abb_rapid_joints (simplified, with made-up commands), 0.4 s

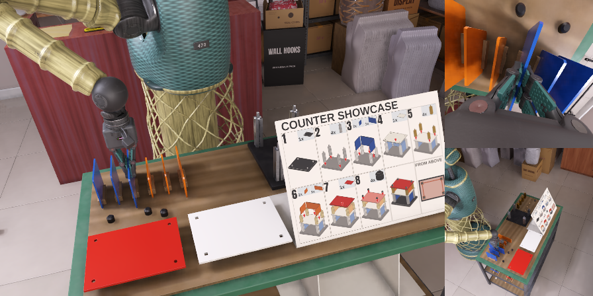R joints 141 57 19 124 -81 -56 57, 576 -378 872, 0 0 -100, -16 -99 0, 3. Torso joints 612. Camera 1474 -425 1491, -78 29 -56, 39 92 -8
MoveAbsJ [141.0,57.0,18.8,124.3,-80.7,-56.5,57.4], v10, fine, tool0;
g_MoveTo 3.3;
Set_torso [612.0];

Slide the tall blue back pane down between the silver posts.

MoveAbsJ [143.6,57.6,19.2,124.5,-78.8,-58.8,56.4], v60, fine, tool0;
g_MoveTo 0.0;
